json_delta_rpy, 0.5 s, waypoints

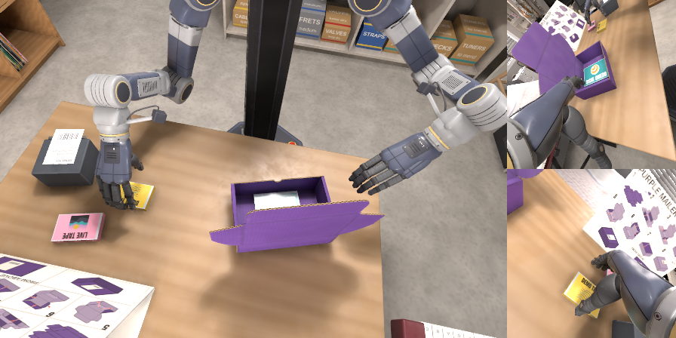R 463 -374 838, 0 1 -100, 100 -7 0, 94, tips 15 -7 125, 21 102 126, 4 101 125, -12 102 122, -28 102 104. L 461 232 901, -2 0 -100, -35 94 1, 96, tips 15 36 106, 21 -130 107, 4 -130 108, -13 -131 104, -30 -124 85. Base. Camera 786 -120 1475, -50 6 -86, 3 100 5

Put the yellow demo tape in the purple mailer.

{"right": {"position": {"x": -4.2, "y": -27.0, "z": -13.3}, "rotation": {"roll": -0.7, "pitch": 0.2, "yaw": -7.5}, "thumb": {"thumb_x": -0.2, "thumb_y": -0.7, "thumb_z": -0.4}, "index": {"index_x": 0.0, "index_y": 0.0, "index_z": 0.2}, "middle": {"middle_x": 0.0, "middle_y": -0.2, "middle_z": 0.0}, "little": {"little_x": 0.0, "little_y": 0.0, "little_z": 0.1}}, "left": {"position": {"x": 0.0, "y": -0.1, "z": 0.0}, "thumb": {"thumb_x": -0.3, "thumb_y": 0.4, "thumb_z": -0.7}, "index": {"index_x": -0.2, "index_y": -0.8, "index_z": 0.2}, "middle": {"middle_x": -0.4, "middle_y": -0.1, "middle_z": -0.2}, "ring": {"ring_x": 0.1, "ring_y": 0.0, "ring_z": -0.1}, "little": {"little_x": -0.6, "little_y": -0.6, "little_z": -0.9}}}
